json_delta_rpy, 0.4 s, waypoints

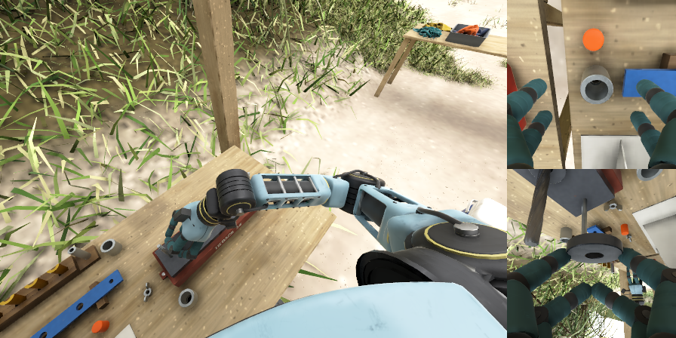R 336 91 229, 13 69 -71, -98 18 0, 44, tips 19 -27 131, 19 33 131, -19 7 126, -19 -7 126. L 196 715 88, 0 0 -100, 42 -91 0, 86, tips 19 51 131, 19 -51 131, -19 -50 131, -19 50 131. Base. Camera 124 -25 677, 59 -23 -77, -36 -93 0

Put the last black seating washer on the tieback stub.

{"right": {"position": {"x": 95.5, "y": -81.6, "z": 13.1}, "rotation": {"roll": -0.1, "pitch": -0.1, "yaw": -8.5}, "grip": 0.27, "thumb": {"thumb_x": 0.0, "thumb_y": 14.7, "thumb_z": -3.9}, "index": {"index_x": 0.0, "index_y": -23.0, "index_z": -6.0}, "middle": {"middle_x": 0.0, "middle_y": -1.5, "middle_z": -0.7}, "ring": {"ring_x": 0.0, "ring_y": 1.4, "ring_z": -0.7}}, "left": {"position": {"x": -0.3, "y": 0.2, "z": -0.2}, "thumb": {"thumb_x": 0.0, "thumb_y": 0.3, "thumb_z": 0.1}, "index": {"index_x": 0.0, "index_y": -0.4, "index_z": 0.2}, "middle": {"middle_x": 0.0, "middle_y": -0.3, "middle_z": 0.0}, "ring": {"ring_x": 0.0, "ring_y": 0.3, "ring_z": 0.0}}}
